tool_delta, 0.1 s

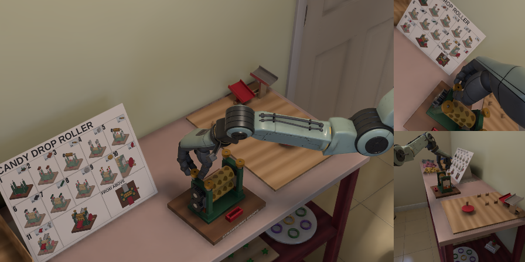R -3 1185 1192, 0 100 -1, -78 0 63, 16, tips 18 39 148, 31 74 150, 7 73 149, -13 52 67. Base. Camera 1358, 0 66 75, 100 0 0

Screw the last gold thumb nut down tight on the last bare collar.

R502500499500499535485t505523492i497486495m500493497r500500500 B500500500
